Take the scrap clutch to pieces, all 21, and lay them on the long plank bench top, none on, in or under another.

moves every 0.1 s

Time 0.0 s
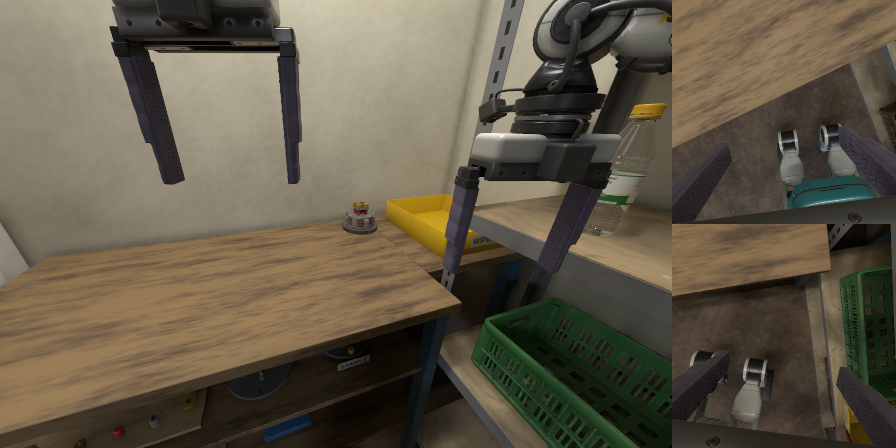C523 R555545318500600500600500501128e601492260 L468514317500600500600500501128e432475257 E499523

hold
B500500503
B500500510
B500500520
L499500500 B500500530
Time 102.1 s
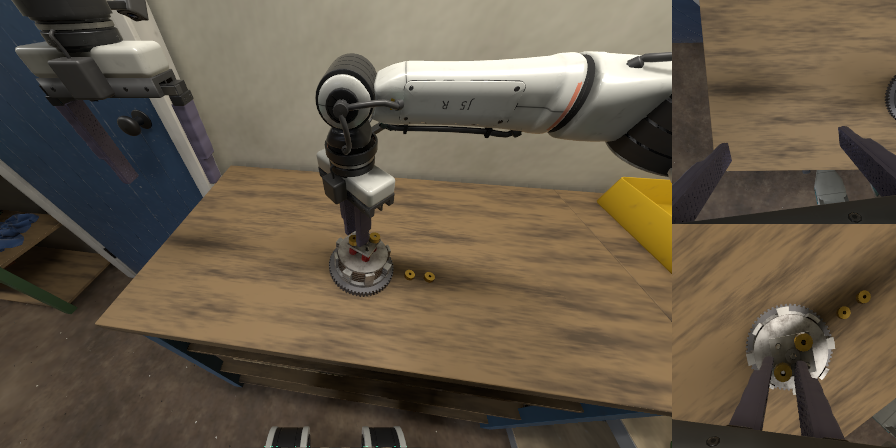C546 R508586326511599506548500413026e573516300 L430553330500600500600500500128e388492268 E500546

R500500497499559502500e493495500
R499501497500559502500
R499500498501559502500
R499500498501559502500
R499500499501559502500
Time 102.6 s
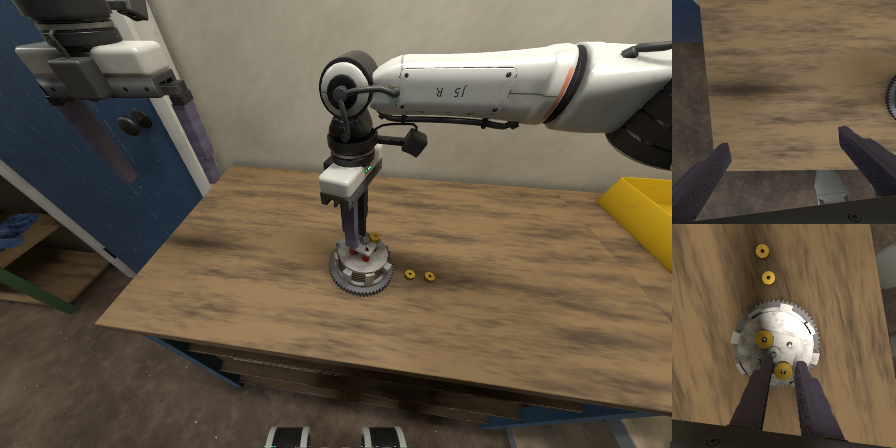C546 R507586325508600495442500418026e571515300 L430553330500600500600500500128e388492268 E500546

R499501500502559502500
R498500500502560501500e507491496
R498500499502560501500
R498500500502559500500
R499500501502559500500
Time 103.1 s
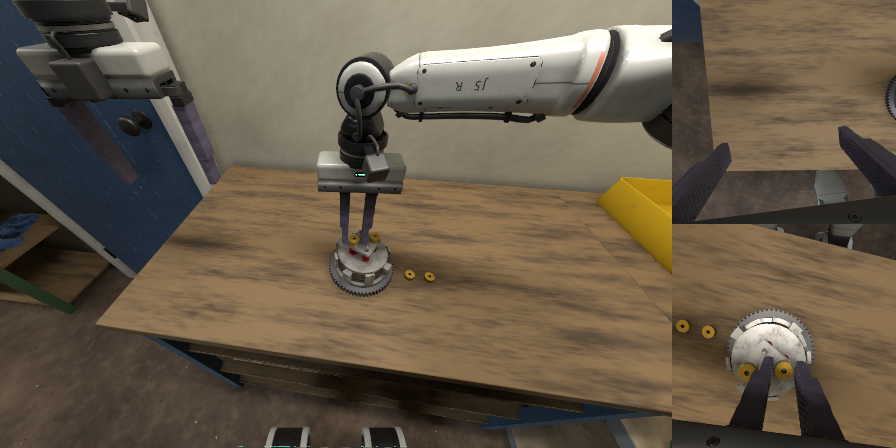C546 R506586325499600495401500516026e575511298 L430554330500600500600500500128e387492268 E500546

R499500501502559499500
R500501501502559499500
R500501501502559499500e497484494
R500500501501559498500
R500500500500559498500
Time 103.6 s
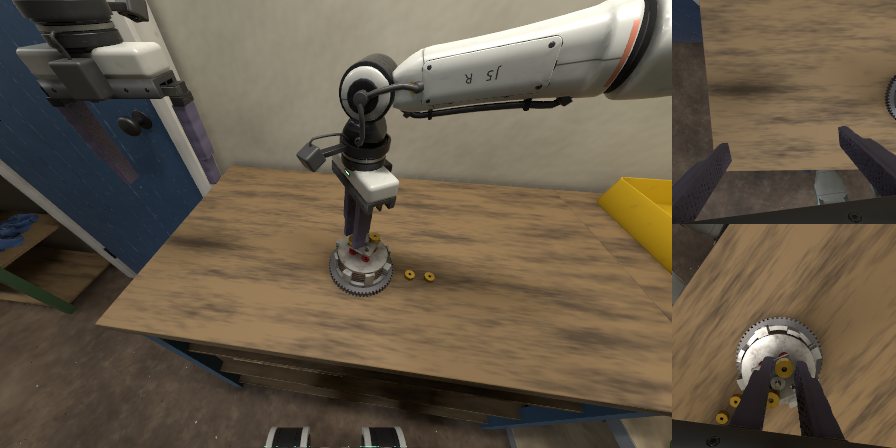C546 R506587325499600500471500596026e574503295 L430554330500600500600500500128e387492268 E500546

R500500501500555498474
R501500500500535499500
R500500500500508500500
R501500500500477500500
R500500500500453500500
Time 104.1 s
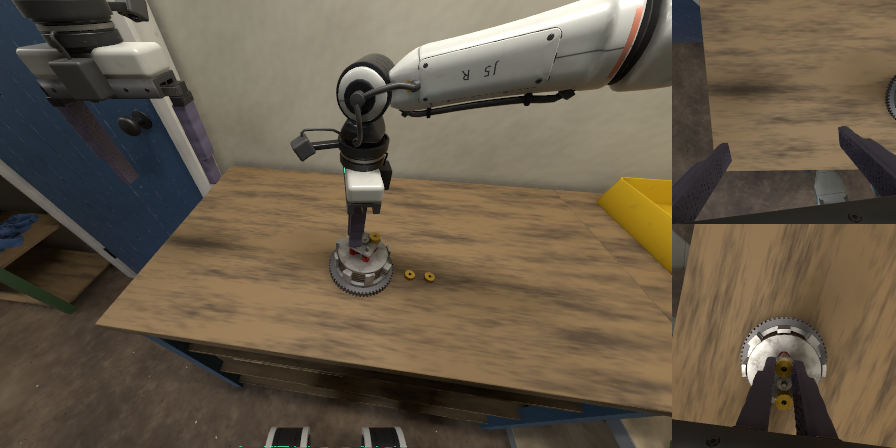C546 R506587325500600500488500599019e572501294 L430554330500600500600500500128e388492268 E500546

R500500500500443500500
R500500500500441500500
R500500500500441500500e504509503
R500500500500440500500
R500500500500440500500
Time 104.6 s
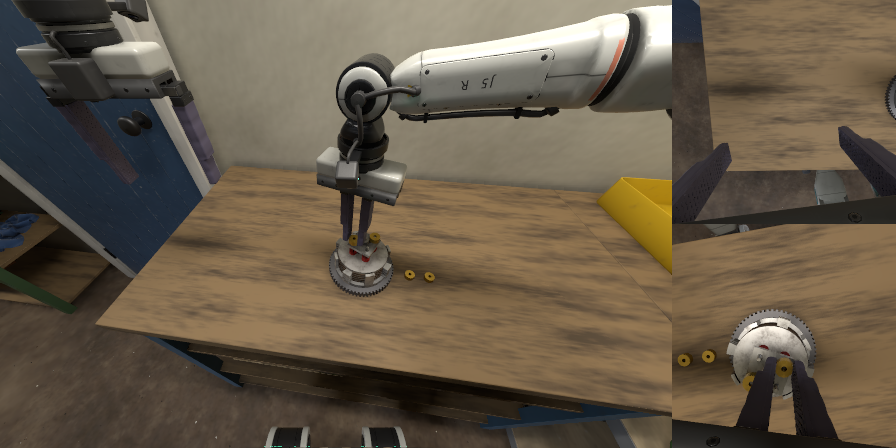C546 R506587325500600500405500532019e575507296 L430554330500600500600500500128e387492268 E500546

R500500500500441500500
R500500500500441500500
R500500500500441500500
R500500500500441500500
R500500500500440500500e501507502
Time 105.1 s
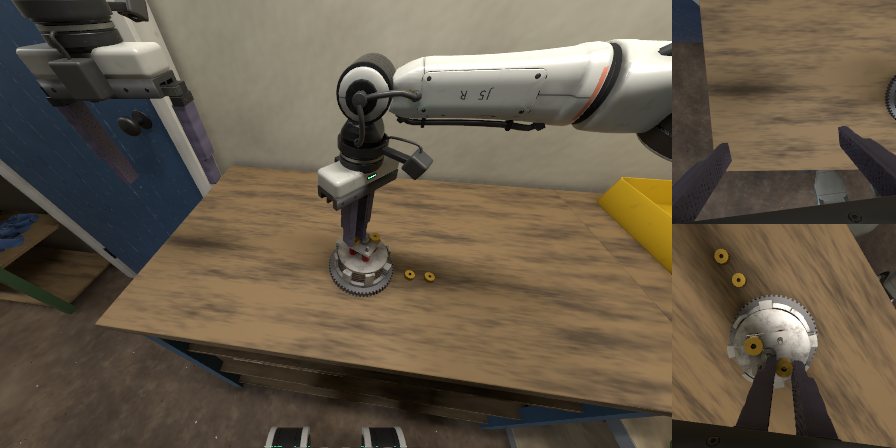C546 R506587325500600500429500429019e576514298 L430554330500600500600500500128e387492268 E500546

R500500500500440500500
R500500500500441500500
R500500500500441500500
R500500500500441500500
R500500500500441500500e500505501
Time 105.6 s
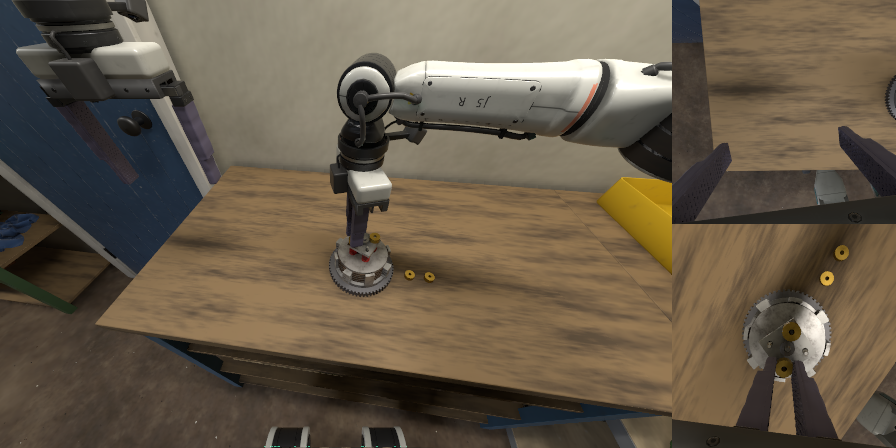C546 R506587325500600500533500405019e577518299 L430554330500600500600500500128e387492268 E500546

R501500500500440500500
R501500500500440500500
R501500500500441500500
R500500500500441500500
R501500500500441500500
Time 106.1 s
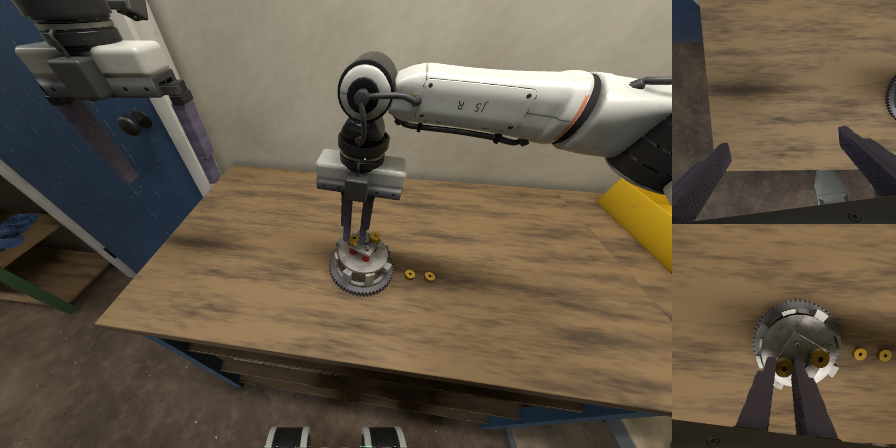C546 R506586325500600500599500488019e577522300 L430553330500600500600500500128e388492268 E500546

R501500500500441500500e499503501
R501501500500440500500
R501501500500440500500
R501501500500445500500
R501501500500466500500
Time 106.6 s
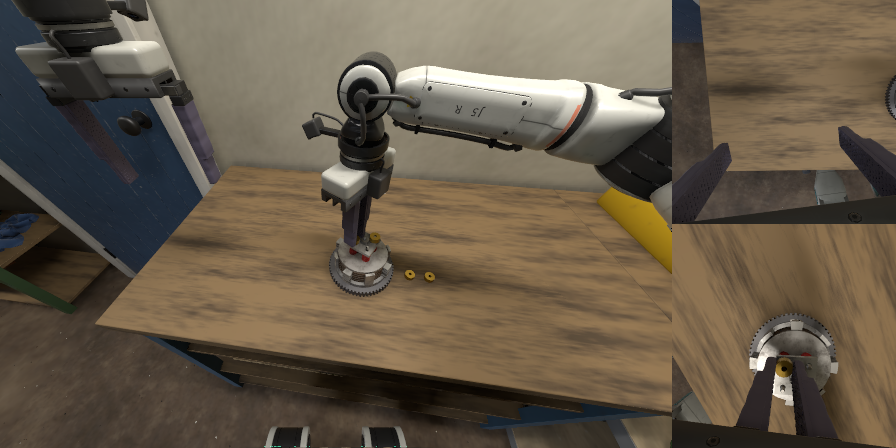C546 R506586325500600500560500580019e577525300 L430553330500600500600500500128e388492268 E500546

R501501500500488500500
hold
R501501500500500500500
R501501500500500500510
R501500500500500500507
R501500500500505500500
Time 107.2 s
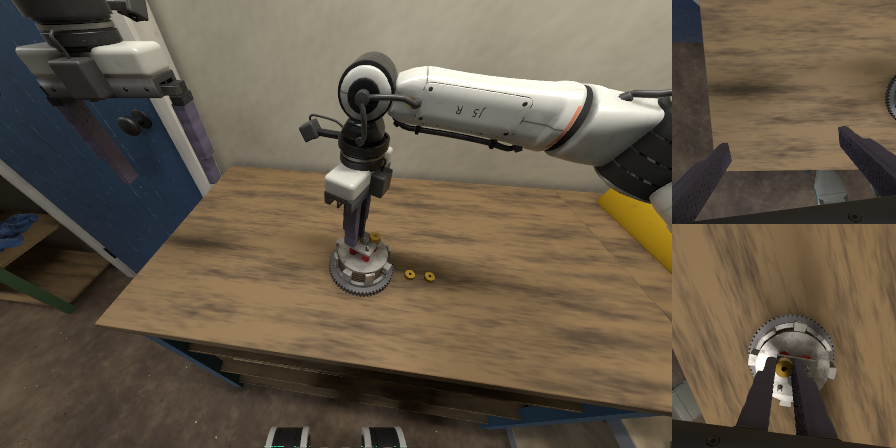C546 R506586325500600500556500583020e577525300 L430553330500600500600500500128e388492268 E500546

R501500500500526500500
R500500500500548500500e499492499
R499500500500557500500
R499500500500559500500
R500500500500559500500
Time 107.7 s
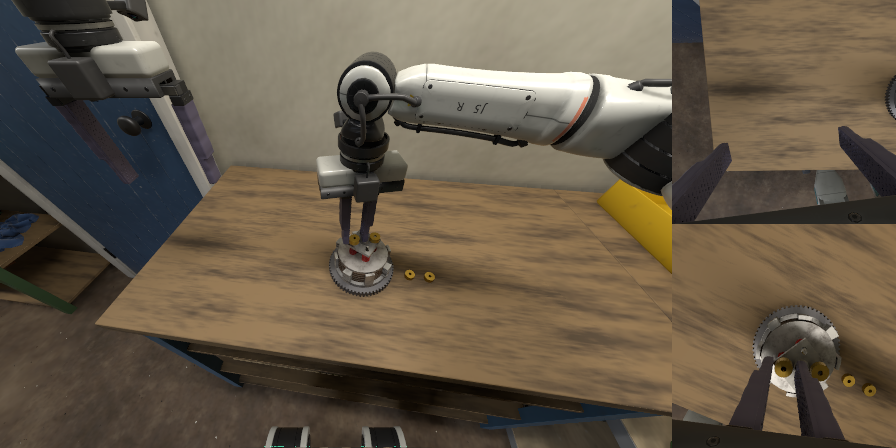C546 R507586325500600500600500505026e577522300 L430553330500600500600500500128e388492268 E500546

R500500500500559500500
R500500500500559500500
R500500500500560500500e500491498
R500500500500560501500
R500500500500559501500
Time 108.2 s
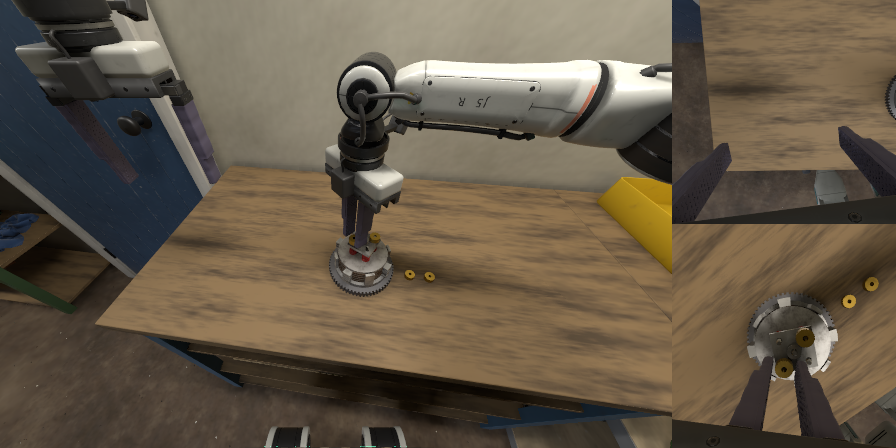C546 R507586325500600500548500412026e577519299 L430553330500600500600500500128e388492268 E500546

R500500500500559500500
R500500500500559500500
R500500500500559500500e499491498
R500500500500559500500
R499500500500559500500
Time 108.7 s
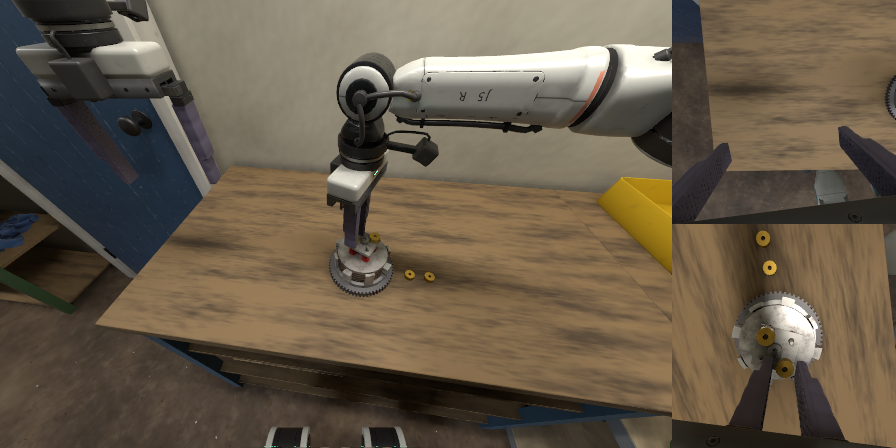C546 R507587326500600500443500418026e576515298 L430554330500600500600500500128e388492268 E500546

R500500499500560500500
R500500500500560500500e499488496
R500500500500559500500
R500499500500559500500
R500500500500559500500
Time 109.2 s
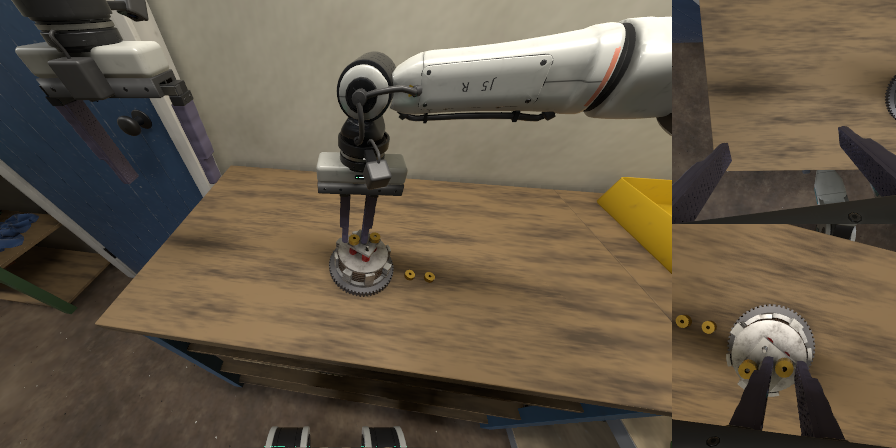C546 R507586325500600500401500516026e575509297 L430553330500600500600500500128e388492268 E500546

R500500500500559500500
R500500500500559500500
R500500500500559500500
R500500500500560500500e494485495
R500500500500560499500
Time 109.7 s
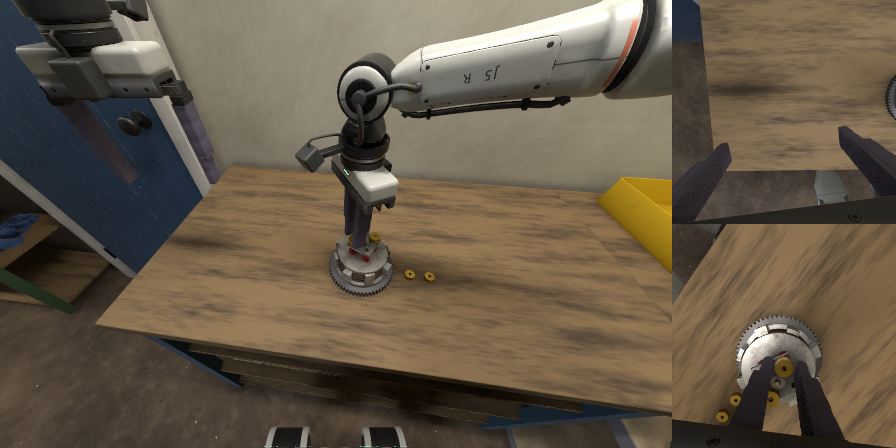C546 R507587325500600500472500596026e574503295 L430553330500600500600500500128e387492268 E500546

R500500500500555499474
R500500500500534500500
R500500500500508501500
R500500500500477500500
R500500500500452500500
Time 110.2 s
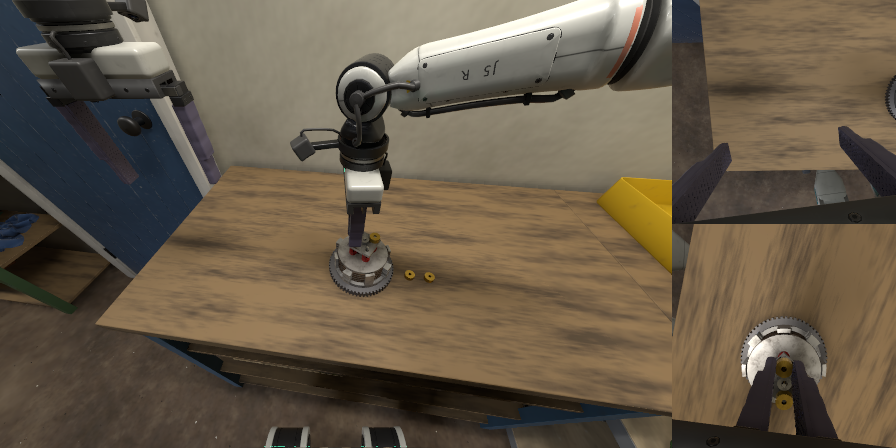C546 R506587325500600500488500599019e572501294 L430554330500600500600500500128e387492268 E500546

R500500500500442500500
R500500500500441500500
R500500500500441500500
R500500500500441500500
R500500500500441500500
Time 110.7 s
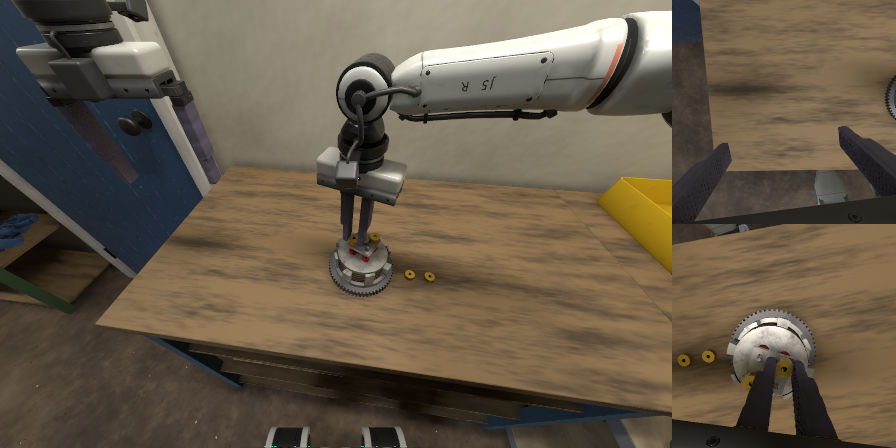C546 R506587325500600500406500533019e575508297 L430554330500600500600500500128e387492268 E500546

R500500500500441500500e502508502
R500500500500440500500
R500500500500440500500
R500500500500441500500
R500500500500441500500
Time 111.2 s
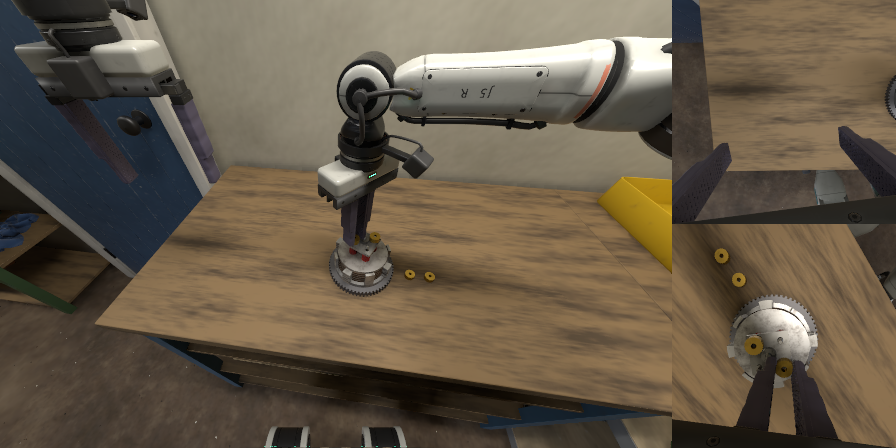C546 R506586325500600500429500429019e576513298 L430553330500600500600500500128e388492268 E500546

R500500500500441500500
R500500500500441500500e500506502
R501500500500440500500
R501500500500440500500
R501500500500441500500
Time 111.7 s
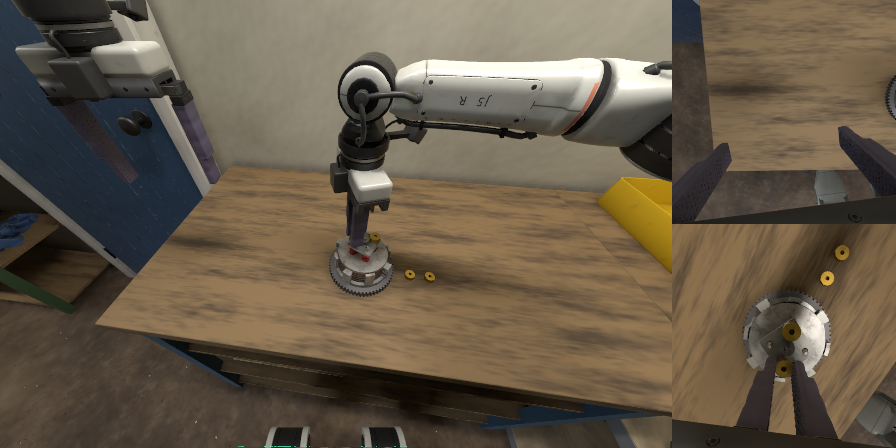C546 R506586325500600500533500406019e577518299 L430553330500600500600500500128e388492268 E500546

R501500500500441500500
R500500500500441500500e500504501
R500501500500441500500
R501501500500440500500
R501501500500440500500
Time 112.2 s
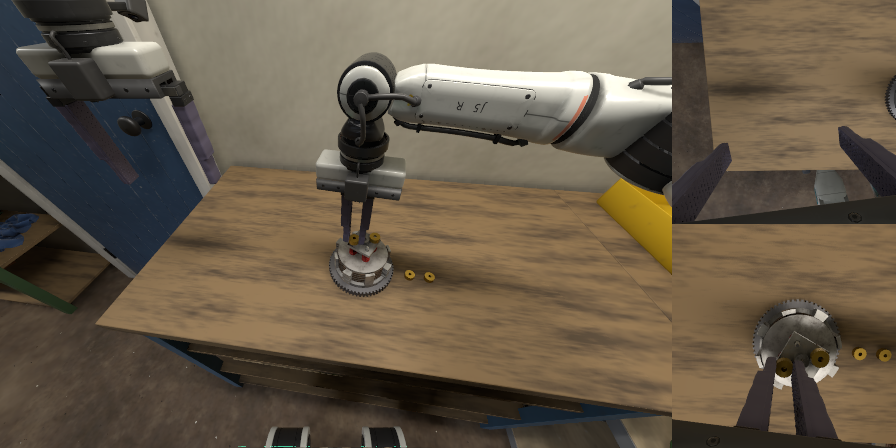C546 R506586325500600500599500489019e577522300 L430554330500600500600500500128e388492268 E500546

R501501500500441500500
R501501500500441500500
R501501500500440500500e501502500
R501501500500444500500
R501501500500466500500
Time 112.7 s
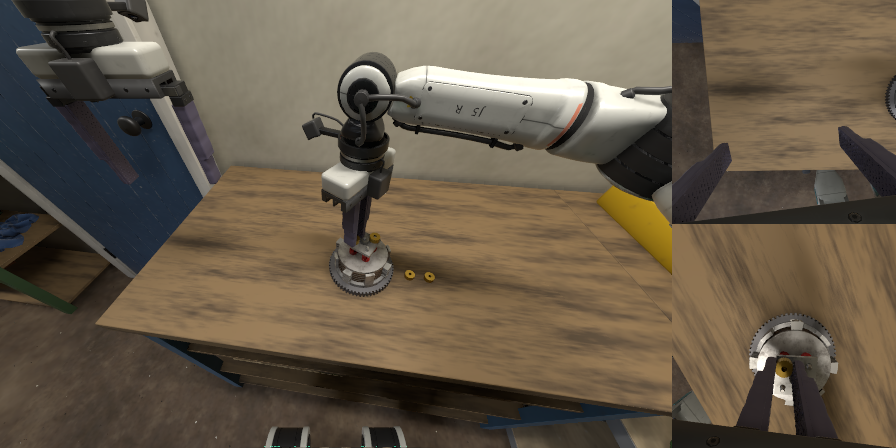C546 R506586325500600500559500580019e577524300 L430554330500600500600500500128e388492268 E500546

R501501500500488500500
hold
hold
R501500500500501500510
R501500500500505500507
R501500500500525500500
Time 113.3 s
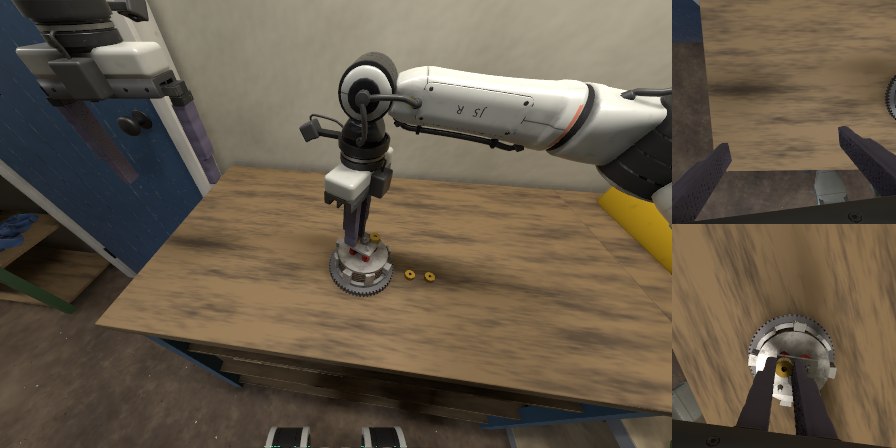C546 R506586325499600500557500582019e578524300 L430554330500600500600500500128e388492268 E500546

R501500500500548499500
R501500500500558499500
R499499500500560500500
R499499500500560501500e499493499
R500500500500559501500
